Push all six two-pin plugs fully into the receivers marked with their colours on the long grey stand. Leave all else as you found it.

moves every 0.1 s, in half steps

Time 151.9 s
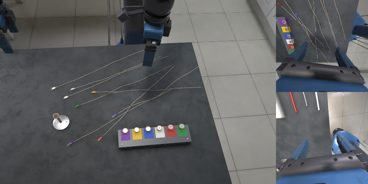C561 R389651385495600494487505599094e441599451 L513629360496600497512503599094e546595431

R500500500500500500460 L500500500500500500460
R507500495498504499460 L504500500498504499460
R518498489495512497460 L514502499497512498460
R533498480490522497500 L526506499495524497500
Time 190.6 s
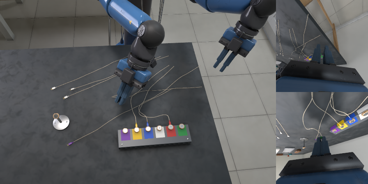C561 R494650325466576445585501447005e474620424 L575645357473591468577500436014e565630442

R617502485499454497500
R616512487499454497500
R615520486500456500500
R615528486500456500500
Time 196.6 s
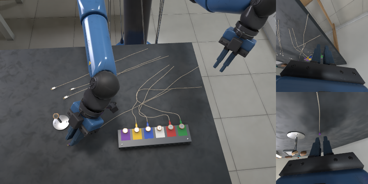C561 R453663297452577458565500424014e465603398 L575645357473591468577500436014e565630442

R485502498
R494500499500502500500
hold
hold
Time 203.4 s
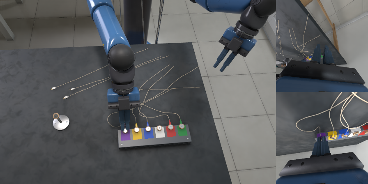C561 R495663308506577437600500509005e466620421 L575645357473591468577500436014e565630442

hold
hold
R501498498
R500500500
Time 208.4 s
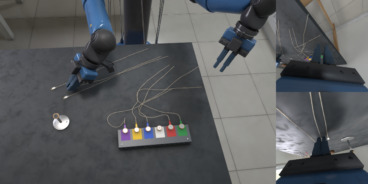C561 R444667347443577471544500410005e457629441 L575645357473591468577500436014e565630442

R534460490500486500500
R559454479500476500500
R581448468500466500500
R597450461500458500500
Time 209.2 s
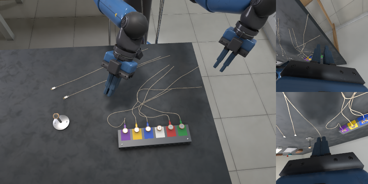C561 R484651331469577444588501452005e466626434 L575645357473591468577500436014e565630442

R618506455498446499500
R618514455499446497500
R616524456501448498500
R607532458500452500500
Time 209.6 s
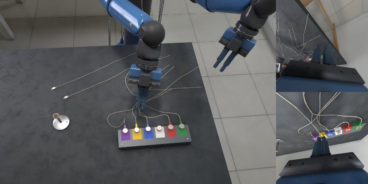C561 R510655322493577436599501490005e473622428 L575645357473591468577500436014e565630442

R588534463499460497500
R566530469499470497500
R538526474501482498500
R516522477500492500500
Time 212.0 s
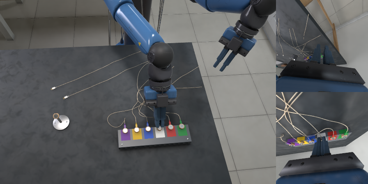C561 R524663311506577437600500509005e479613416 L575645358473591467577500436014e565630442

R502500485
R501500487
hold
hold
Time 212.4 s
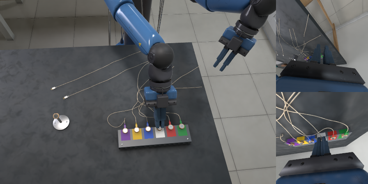C561 R524663310506578437600500509005e480612415 L575645358473591467577500436014e565630442

R500500493
R500500500496500500510
R500500500498500499509
R500500500498500499500
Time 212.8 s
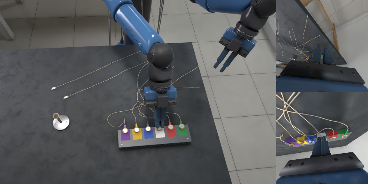C561 R524663310506577436600499509010e479613416 L575645357473591468577501436014e565630442

hold
R499498502
R500488507
R496480514500498500500
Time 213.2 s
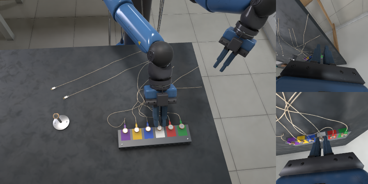C561 R524661311507576436600500510014e479614417 L575645357473591468577501436014e565630442

R488470525500494500500
R474464533500488500500
R459458539500480500500
R449458544500476500500
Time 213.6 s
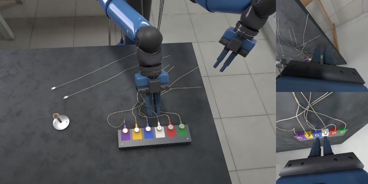C561 R517653319514576437598499521014e473620424 L575645357473591468577501436014e565630442

R450462543500476500500
R458468533500480500500
R467476525502484501500
R476484518502488501500
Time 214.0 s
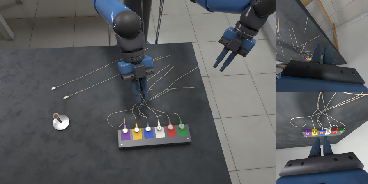C561 R508647326523577440594500535014e465625431 L575645357473591468577500436014e565630442

R487490511
R493494505500496500500
hold
hold
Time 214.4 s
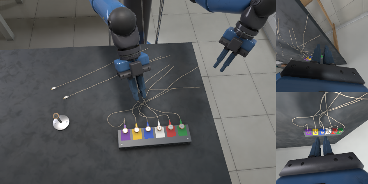C561 R506646327525577441593499538014e464626432 L575645357473591468577500436014e565630442

hold
hold
hold
hold
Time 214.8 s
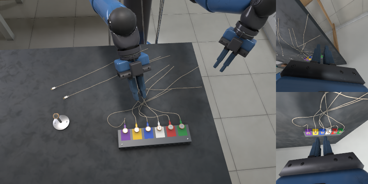C561 R507646327524577441593499538014e464625432 L575645357473591468577500436014e565630442

hold
hold
hold
hold
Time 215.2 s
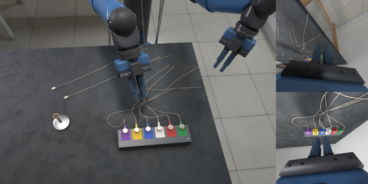C561 R507646327524577441593499538014e464625432 L575645357473591468577500436014e565630442

done
